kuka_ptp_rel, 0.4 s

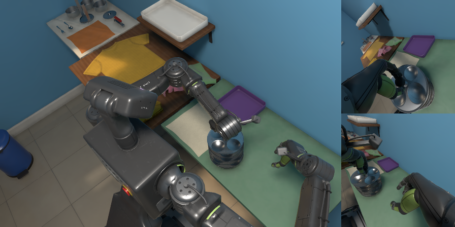R joints 87 90 -89 114 121 -52 -2, 383 -292 226, -22 45 -86, 90 43 0, 23, tips 15 20 124, 15 74 126, 6 43 74, -10 40 66, -21 39 59. L joints 96 -12 -99 92 83 -116 160, 370 -70 184, 1 1 -100, -52 -85 -1, 27, tips 15 -25 124, 24 -67 126, 7 -68 126, -10 -40 66, -21 -39 60. Torso joints 441. Base. Camera -121 -529 1182, 33 55 -77, 72 -67 -18

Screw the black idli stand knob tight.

R: PTP_REL {A1 -0.01, A2 0.02, A3 -0.01, A4 -0.04, A5 0.05, A6 -0.01, A7 -0.08}
R: GRIP(23.1)
L: PTP_REL {A1 -0.28, A2 -0.07, A3 -0.27, A4 -0.07, A5 -0.24, A6 0.18, A7 0.06}
L: GRIP(8.3)
L: SET_thumb({thumb_x 1.9, thumb_y -25.4, thumb_z -7.5})
L: SET_index({index_x -1.2, index_y 15.2, index_z -4.2})
L: SET_middle({middle_x -1.0, middle_y 13.5, middle_z -4.7})
L: SET_ring({ring_x 0.1, ring_y -0.5, ring_z -2.1})
L: SET_little({little_x 0.3, little_y -0.5, little_z -2.6})
